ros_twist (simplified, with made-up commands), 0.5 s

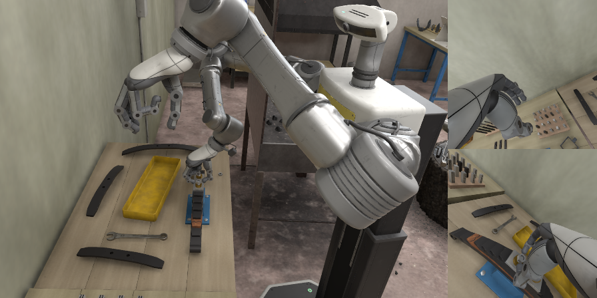R 469 -205 152, -1 1 -100, 100 -2 -1, 12, tips 16 30 122, 18 71 123, 7 46 75, -11 43 66. L 620 233 624, 0 0 -100, -100 0 0, 49, tips 13 -18 134, 25 -83 135, 6 -83 135, -11 -44 71. Base. Camera 624 850 939, -19 -83 -52, -98 19 5

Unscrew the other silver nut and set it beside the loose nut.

right_twist: {linear: {x: -0.004, y: 0.003, z: -0.001}, angular: {x: -0.01, y: 0.02, z: -2.26}}
right_gripper: {position: 0.011}
right_thumb: {thumb_x: 0.000, thumb_y: 0.000, thumb_z: 0.000}
right_index: {index_x: 0.000, index_y: 0.000, index_z: 0.000}
right_middle: {middle_x: 0.000, middle_y: 0.002, middle_z: 0.005}
right_ring: {ring_x: 0.000, ring_y: 0.002, ring_z: 0.006}
left_twist: {linear: {x: 0.001, y: 0.002, z: 0.000}, angular: {x: 0.00, y: 0.00, z: 0.00}}
left_gripper: {position: 0.049}
left_thumb: {thumb_x: 0.000, thumb_y: 0.000, thumb_z: 0.000}
left_index: {index_x: 0.000, index_y: 0.000, index_z: 0.000}
left_middle: {middle_x: 0.000, middle_y: 0.000, middle_z: 0.000}
left_ring: {ring_x: 0.000, ring_y: 0.000, ring_z: 0.000}
cmd_vel: {linear: {x: 0.000, y: 0.000}, angular: {z: 0.000}}
